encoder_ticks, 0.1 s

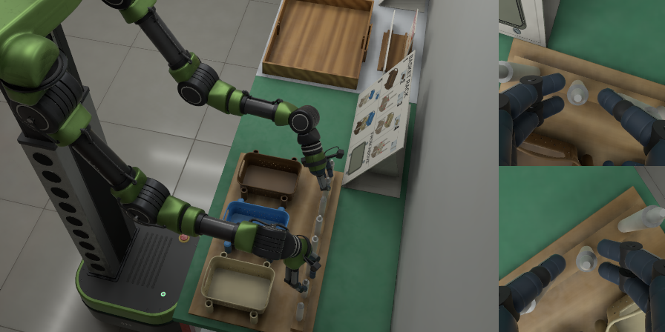R joints 7 25 72 -148 66 -80, 722 -263 987, 31 -18 -93, -49 -87 0, 28, tips 0 -23 145, 12 22 146, -12 22 146. L joints -10 27 70 32 -65 99, 718 78 987, 36 8 -93, 22 -98 0, 29, tips 0 23 145, 12 -23 146, -12 -23 146. Torso joints 771. Base. Camera 762 -953 2483, -16 56 -81, 97 26 -1
2126,2334,2873,366,2802,1138,28,0,-23,145,12,22,146,-12,22,146,1938,2351,2845,2416,1307,3176,29,0,23,145,12,-23,146,-12,-23,146,771,0,0,2048

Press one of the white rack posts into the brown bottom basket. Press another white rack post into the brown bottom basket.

2125,2331,2835,377,2763,1111,21,0,-18,145,12,18,146,-12,18,146,1938,2351,2802,2428,1345,3149,22,0,18,145,12,-19,146,-12,-19,146,771,0,0,2048
